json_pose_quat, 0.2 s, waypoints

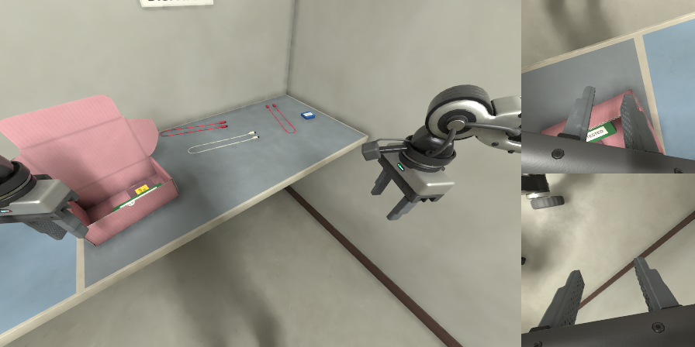R 364 -275 151, 0 0 -100, 100 8 0, 56. L 296 368 151, 0 0 -100, -8 100 0, 30. Base. Head 0 45. Camera 121 -1 482, 71 0 -70, 0 -100 0
{"right": {"position": [0.364, -0.275, 0.151], "rotation": [0.000, 0.680, 0.734, 0.000], "gripper": 0.056}, "left": {"position": [0.296, 0.368, 0.151], "rotation": [0.000, -0.039, 0.999, 0.001], "gripper": 0.030}, "base": [0.000, 0.000, 0.000], "head": [-0.002, 0.783]}

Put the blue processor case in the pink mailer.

{"right": {"position": [0.365, -0.275, 0.151], "rotation": [0.000, 0.680, 0.734, -0.001]}, "left": {"position": [0.296, 0.369, 0.150]}, "base": [0.055, 0.003, 0.107]}
